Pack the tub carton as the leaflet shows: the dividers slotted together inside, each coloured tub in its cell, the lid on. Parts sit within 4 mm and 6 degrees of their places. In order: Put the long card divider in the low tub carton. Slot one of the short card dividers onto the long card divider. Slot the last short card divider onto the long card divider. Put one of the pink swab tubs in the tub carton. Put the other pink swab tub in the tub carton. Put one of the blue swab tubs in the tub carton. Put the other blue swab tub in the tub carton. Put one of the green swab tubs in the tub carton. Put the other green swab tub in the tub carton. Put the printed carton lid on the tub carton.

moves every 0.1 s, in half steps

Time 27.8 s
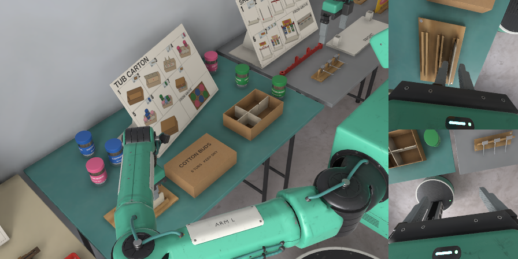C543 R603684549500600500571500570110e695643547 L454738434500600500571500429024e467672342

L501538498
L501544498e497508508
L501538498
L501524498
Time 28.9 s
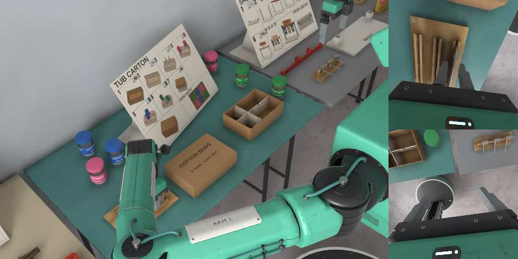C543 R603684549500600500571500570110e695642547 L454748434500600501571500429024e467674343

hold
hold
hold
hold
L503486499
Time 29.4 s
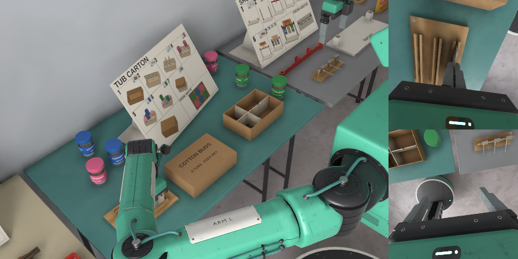C543 R603684549500600500571500570110e695642547 L454748434500600501571500429002e467674343

L501462498
L505434506500494500500
L514414515500486500500
L530418537499476502500
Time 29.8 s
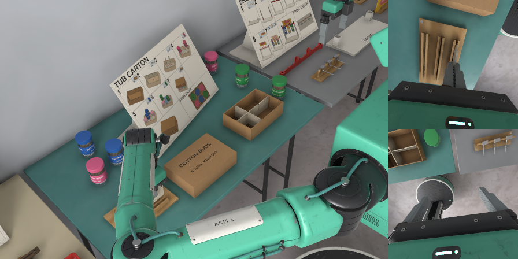C543 R603684549500600500571500570110e695642547 L455739434500600501573500432002e467671343

L552442562497468501500e484472559
L566468581498466499500e481476581
L572484590500464500500e483484597
L575492589500464500500e486490602
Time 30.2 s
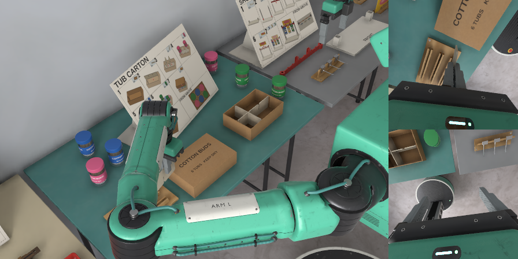C543 R603684549500600500571500570110e695642547 L467728451500600500588500453002e464666358

L576494590500464500500e491490603
L575494589501464498500e497492604
L573494588500464500500
L573494588502464501500
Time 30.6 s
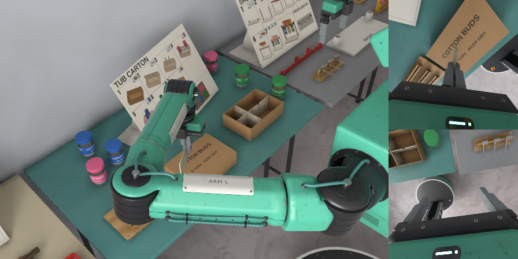C543 R603684549500600500571500571110e695642547 L482727470500600499597500477002e463664380

L573496588502464501500
L573496588500462500500
L573496588500462500500e528492608
L573494588503464499500e535488606
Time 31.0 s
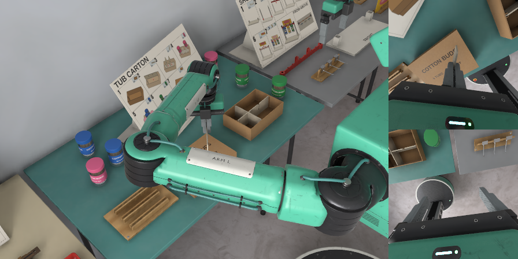C543 R603684549500600500571500570110e695642547 L497726489500600499600500504002e467663402

L573494588503464499500e540494605
L573494588500464500500
L573494588500464500500
L573494588502464501500
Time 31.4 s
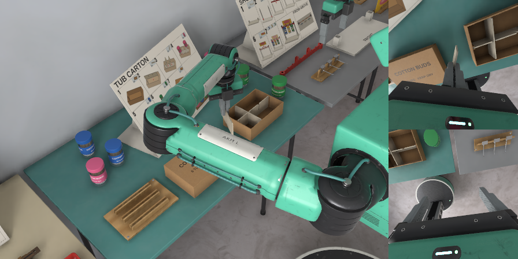C543 R603684549500600500571500570110e695642547 L513725509500600499595500530002e476662424

L571494587502464501500
L571494587502464501500
L571496587502464501500
L571504584502464501500
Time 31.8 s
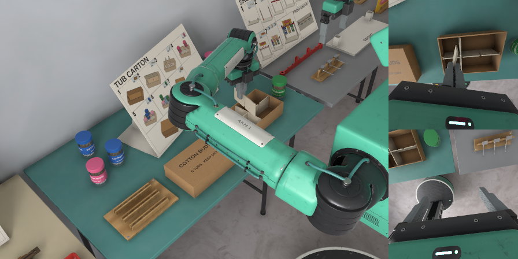C543 R603684549500600500571500570110e695642547 L528725528500600499584500554002e490662443

L567516579503466499500
L552528562503470499500
L530538535500478500500
L511534512500486500500
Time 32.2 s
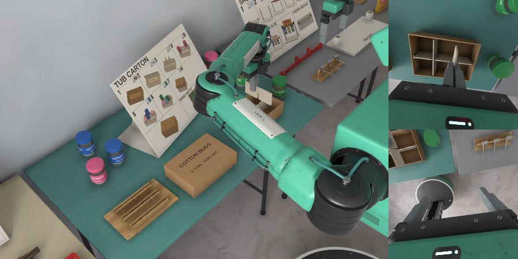C543 R603684549500600500571500570110e695642547 L539730541500600499571500571002e504666455

L502516501
L498502499
hold
hold
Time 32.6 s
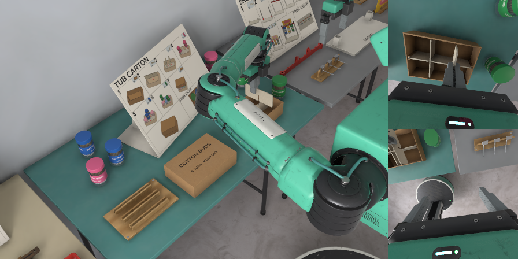C543 R603684549500600500571500571110e695642547 L539733542500600500569500573002e504668456

hold
hold
L499498494
hold
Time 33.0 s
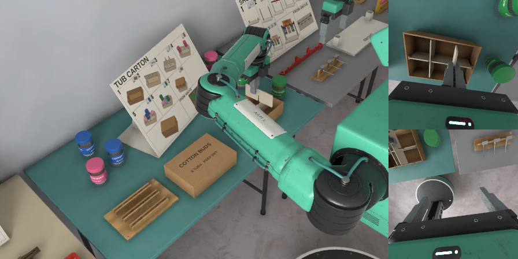C543 R603684549500600500571500570110e695642547 L539733542500600500569500572002e504668456

hold
hold
L502500497502500501500
L505504496503500499500
L503510495
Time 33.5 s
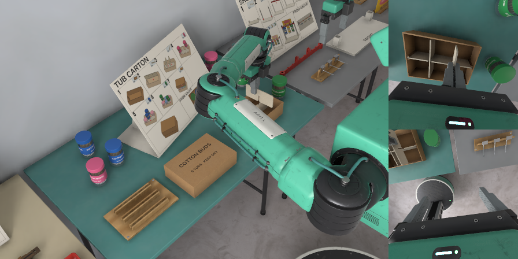C543 R603684549500600500571500570110e695642547 L539733542500600501569500573002e504668455

L501516496
L499522497
L501524498
L502528497
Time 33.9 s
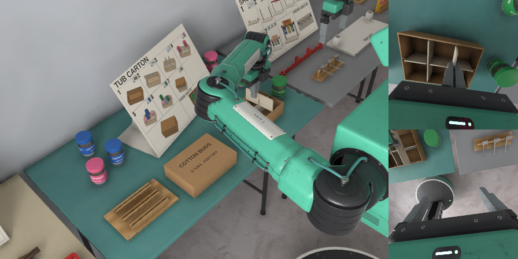C543 R603684549500600500571500570110e695642547 L539738542500600501569499572002e504670456

L502532497
L501532496
L499528497
L499524497502500501500
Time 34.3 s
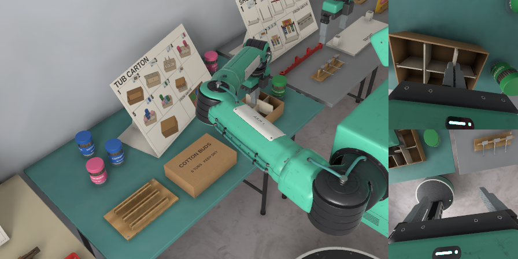C543 R603684549500600500571500570110e695642547 L539744541500600501569499572002e504674456

L501524498
L501516498
L499510497
hold
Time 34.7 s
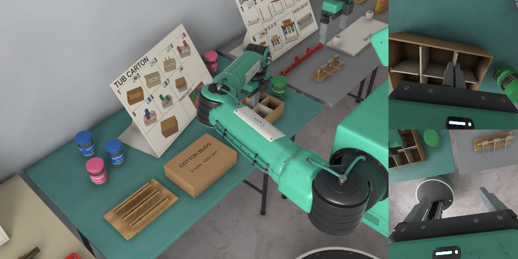C543 R603684549500600500571500570110e695642547 L539749542500600501569499572002e505676456

hold
hold
L499500497498500499518
hold
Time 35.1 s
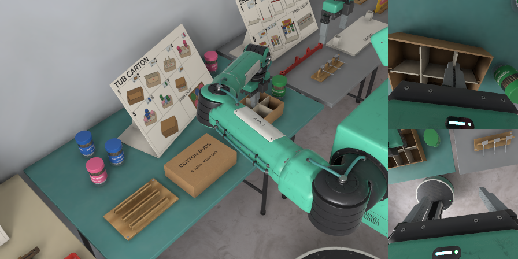C543 R603684549500600500571500570110e695642547 L539749542500600501569499572002e505676456

L499500497500500500500
hold
hold
hold
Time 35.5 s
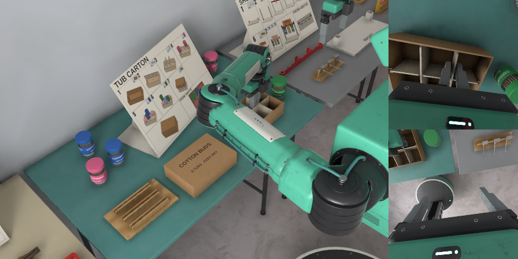C543 R603684549500600500571500570110e695642547 L539749542500600501569499572020e505676456

hold
hold
L502494497
L501478496
L499458497
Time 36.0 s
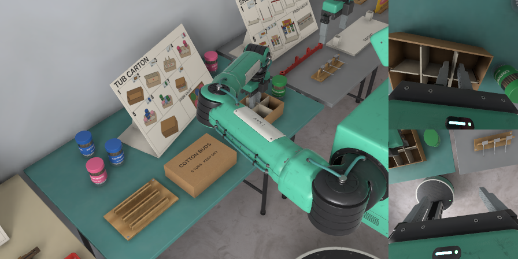C543 R603684549500600500571500571110e695642547 L539748541500600501569499572020e504676456

L498436499
L499422497
L499418497
L499424497
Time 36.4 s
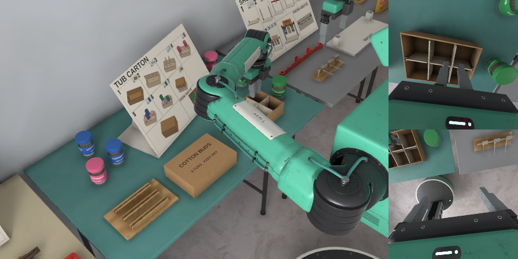C543 R603684549500600500571500570110e695642547 L539733542500600501569499572020e504668455

L499440497
L499458497
L499480497
L499492497
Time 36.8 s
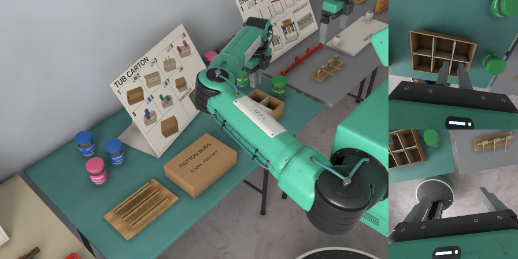C543 R603684549500600500571500570110e695642547 L539724542500600501569499572020e504663455

hold
hold
B503500500
B513500500
B526500500
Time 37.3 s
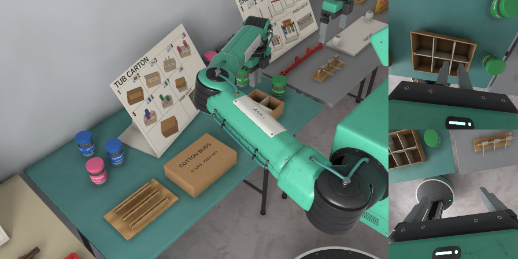C543 R602684550499600500571500571110e693642548 L539723542500600501569499572020e502663456

B538501500
B546501500
B549501500
B547500501
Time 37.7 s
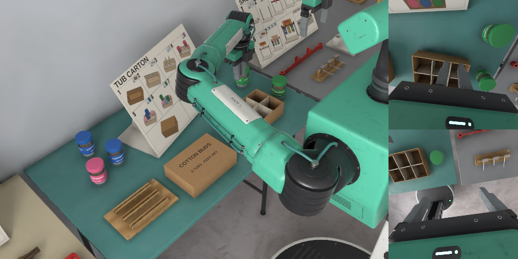C543 R588685564500600500571500570110e680642560 L525725556500600501569499572020e490663469

B541500501
B531500500
B518501500
hold
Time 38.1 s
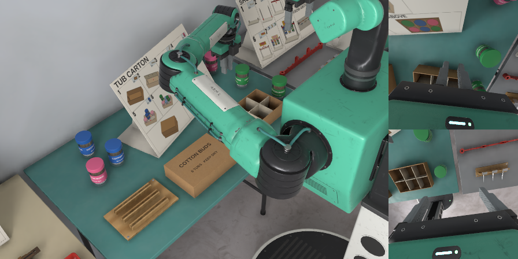C543 R579685573500600500571500571110e671642570 L515724565500600501569499572020e480663478

hold
hold
hold
hold
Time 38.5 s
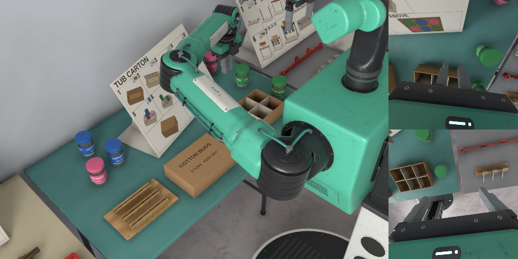C543 R579684572499600500571500571110e671642570 L516724564500600501569499572020e480663478

hold
hold
hold
R484508506500502500500 L486498478500502500500
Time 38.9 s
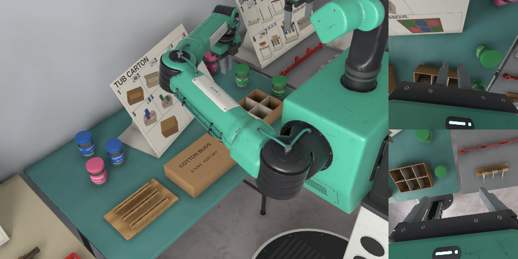C543 R579684572500600500571500571110e671642570 L515724564500600501569499572020e480663478

R463520518500506500468 L468500459500506500540
R438534530500510500500 L446502437500510500540
R424540537500512500500e428478521 L436502423500514500540
R416546542500512500500e417478523 L430500414500514500529
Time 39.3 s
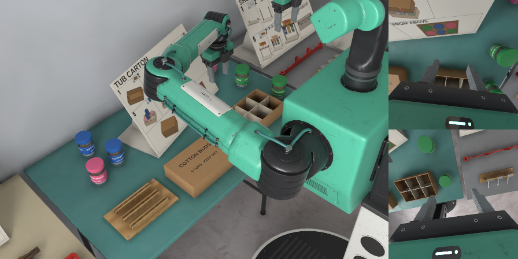C543 R568691579500600499575500566078e660639573 L506725553500600501574499568068e468662467

R415546543502512501500e412484522 L430500411500516500500
R416548545502512501500e408492522 L428500410498516499500
R416548545502514501500e407500519 L428502410498514499500
R414548545502514501500e404506517 L428502410498514499500
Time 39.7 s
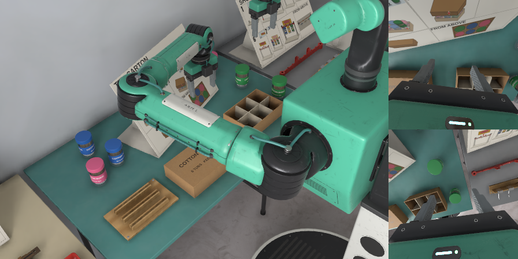C543 R550701589500600500581500559078e642637577 L491725535500600501580499559079e454662449

R414548545502512501500e401512515 L428502410500516500500
R414548545502512501500e398516511 L428502410500516500500
R414548545502514501500e398524508 L428500410500514500500
R414546545501514503500e398528503 L429502413497514501500
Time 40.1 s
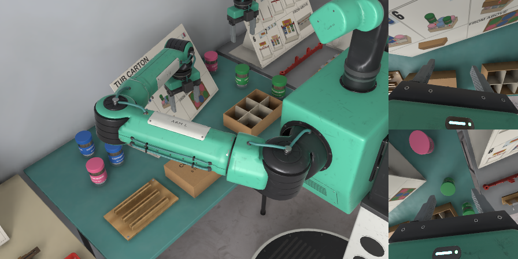C543 R532712598501600500586499551078e621640579 L476726517501600502586499550079e444662429

R415548546501512503500 L427502412497516501500
R415548546502512501500 L427502412500516500500
R416550545502514501500 L426500413500514500500
R419550541502512501500 L425500415500514500500
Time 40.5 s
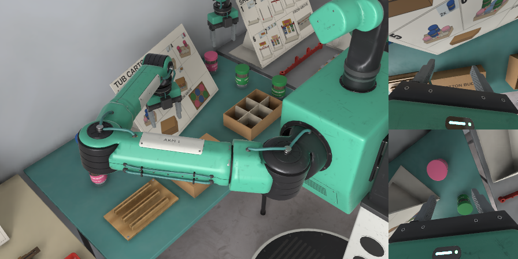C543 R514722608501600499590500543078e600648579 L461726498500600501592499540079e439664407

R431552538502512501500 L423502418499514502500e495504412
R450548527502510501500 L421502420499516502500e499506420
R472540517 L418500425499516502500e502506422
R490522508502502501500 L413500429500514500500e505508428
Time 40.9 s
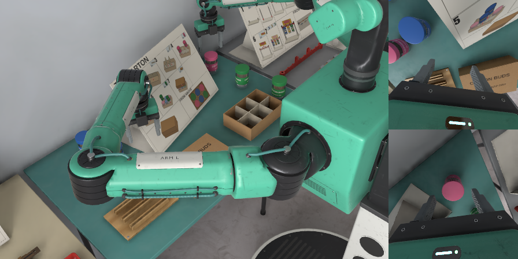C543 R503732614501600499593499537078e585658575 L446727484500600501595500531079e439665388

R499506502502502501500 L411500435500514500500
L403502446497514501500
L399504460499514502500
R503500499 L400508473500514500500
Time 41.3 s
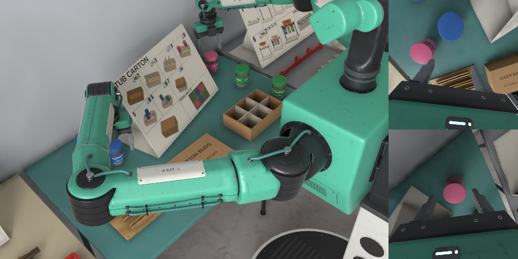C543 R502734615500600500593500536078e585659575 L426728471500600500598500521079e440667378

L408512479500514500500
L431520484499512502500
L457524492501508503500
L482518498
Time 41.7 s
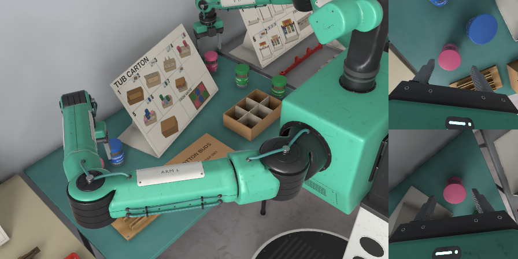C543 R502734615500600500593499536078e585658575 L408732466501600500599499511079e440669379

hold
hold
hold
hold
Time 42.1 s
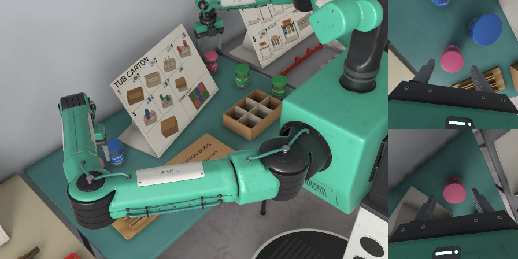C543 R502734615500600500593500536078e585658575 L407733466500600500599500511079e440670379

hold
R506498499 L505496503
hold
hold
hold
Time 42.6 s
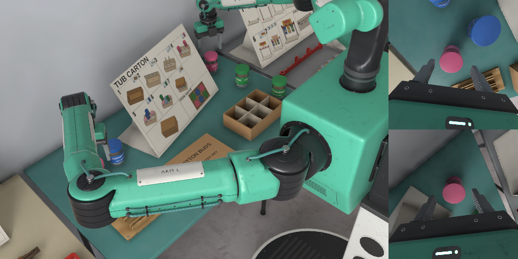C543 R503734615500600500593500536078e585658575 L407733467500600500599500511079e440670379

R506506495
R510516490
R508532491499502502500
R505542496
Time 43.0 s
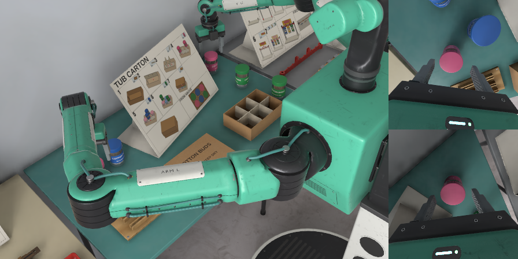C543 R504739613500600500594500535078e587659576 L407733467500600501599500511079e440670379

R503538499
R500522500
R501508498
hold
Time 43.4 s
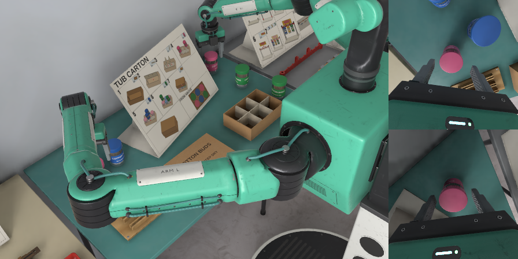C543 R503743613500600500594500535078e586663576 L407733467500600500599500511079e440670379

hold
R504498501500500500471
hold
hold
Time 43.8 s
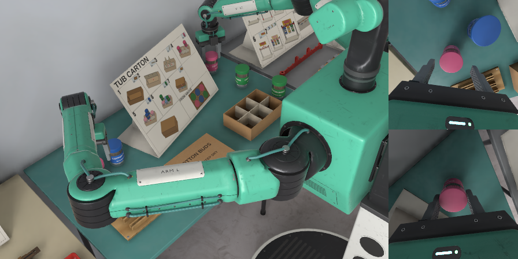C543 R504743614500600500594500535054e586663576 L407733467500600500599500511079e440670379

hold
R501494498
R501476498502500501494
R502452497502502501500e496472495
R506426487500506500500
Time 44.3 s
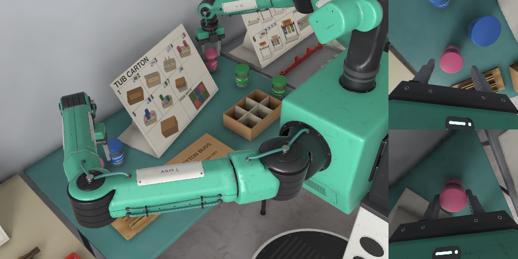C543 R503740613500600500594500535054e587660576 L407733467500600500599500511079e440670379

R506412473498508499500
R513412453500510500500
R522424435500510500500
R537446421500512500500
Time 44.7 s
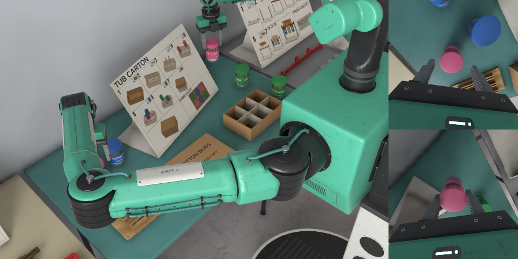C543 R505722604500600501596500529054e593647576 L407733467500600500599500511079e440670379

R551466414498512499500
R562482412498512499500e558460503
R567490412498512499500e559464502
R569496414498512499500e558472501
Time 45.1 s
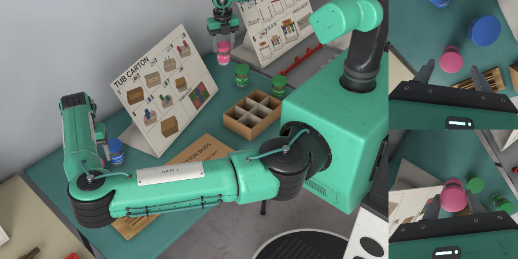C543 R517717587500600501598500520054e607638577 L407733467500600500599500511079e440670379

R569498414498510499500e553478500 Le499494509
R569498414498510499500e552480499
R569500414498512499500
R570502415498512499500e550508508
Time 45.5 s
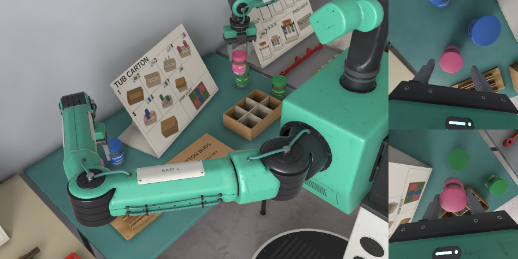C543 R530717569500600501599500512054e619633577 L407733467500600500599500511079e440669380

R569506416498512499500e548514508
R564516420498510499500
R556528429500510500500
R538538451500508500500
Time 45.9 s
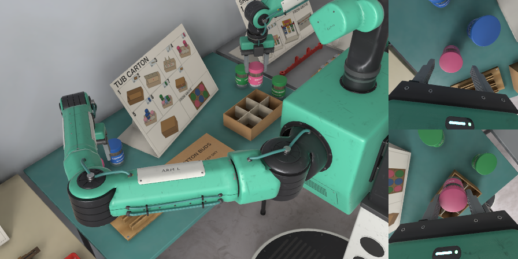C543 R543720553500600501600500505054e627635578 L408733467500600500599500511079e440669380

R522540474498506499500
R508526491
R504508498
hold
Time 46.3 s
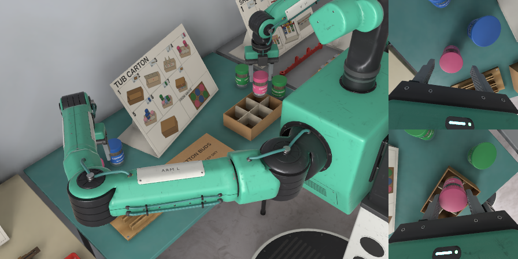C543 R545726549500600500600500502054e627637579 L407733467500600500599500511079e440669380

hold
R496506499499502502500
R490514500498502503500
R493528500
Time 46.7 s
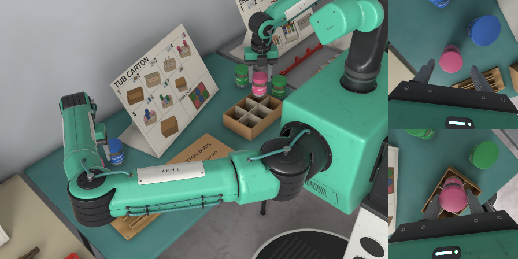C543 R544727549499600499600501501054e626638579 L407733467500600500599500511079e440669380

R499540502499500502500e488530511
R503552499e489546517 L501506496
R503554499e485546514 L496518492500502500500
R501544498 L496532495
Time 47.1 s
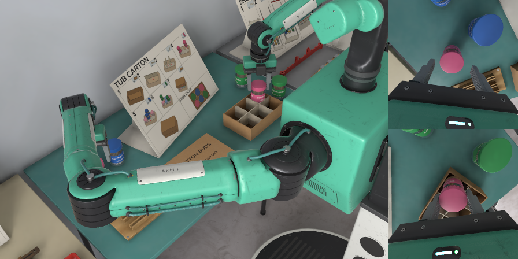C543 R544737550499600498600501501054e624645581 L407735466500600500599500510079e440669379

R501530498 L499542497
R501516498 L501536498
R503508499 L502524497
R503502499 L503508499
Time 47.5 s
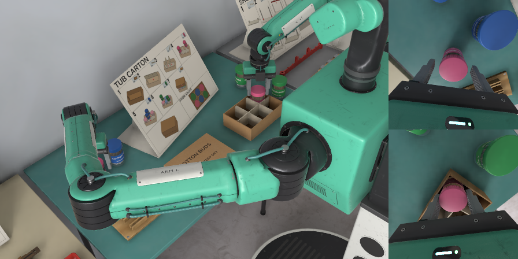C543 R544742549499600499600501501054e623648582 L406742466500600500599500510079e440672380

hold
hold
hold
R503500499500500500514 L501498498500500500471
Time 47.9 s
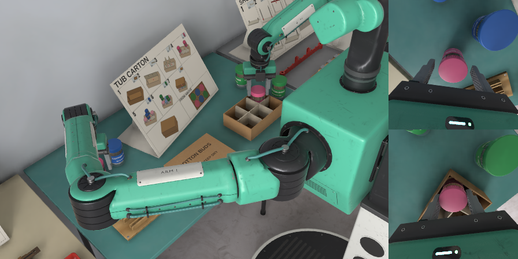C543 R544742549499600499600501501054e623648582 L406743466500600500599500510077e440672380

R503496499 L501494498
R503480499 L503476499
R504458501500500500510 L507452500499500502500
R520442514500498500500 L523426501
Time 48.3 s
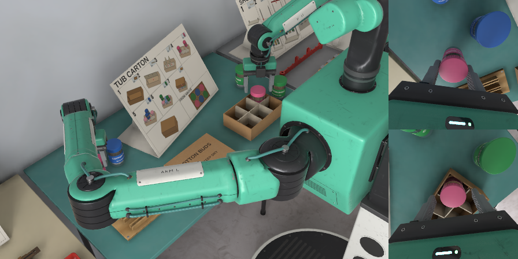C543 R544737550499600499600501501078e624646582 L407737466500600500599500510055e440671379

R539438529500496500500e561480493 L547416503500502500493
R558450547500494500500e585490493 L577430504500502500504
R573466557501494498500e592512493 L598456506
R578480563501494498500e603542495 L608476515498502499500
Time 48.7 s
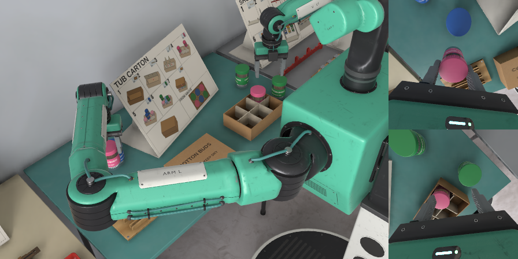C543 R555728558499600499600501505078e641645580 L421725467499600500600501509055e441667376

R577486565503494499500e600548491 L611482525
R576494562503494499500e591540484 L611486532
R569498555501494498500e580530482 L609486535501502498500
R552510540501494498500 L605486538501504498500
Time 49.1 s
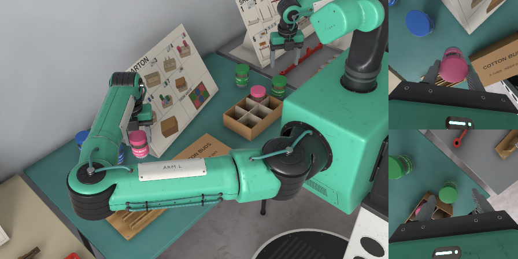C543 R572727572499600500600501510078e662654577 L446722474500600500600500508055e440665380

R532520527 L604486539e495480557
R515516513 L603488541
Re499510502 L603486544500502500500
L603486544
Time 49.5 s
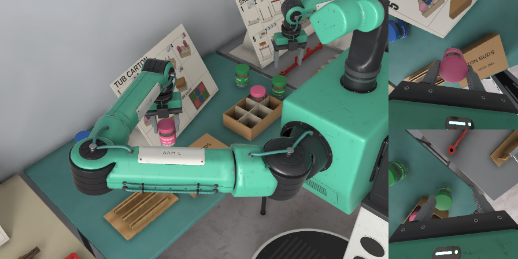C543 R574730575500600500599500511078e666657576 L467720484499600500600501506055e439661393

L602486545500502500500
L602486545501502498500
L601486547501502498500e513484594
L599486546501502498500e520480596
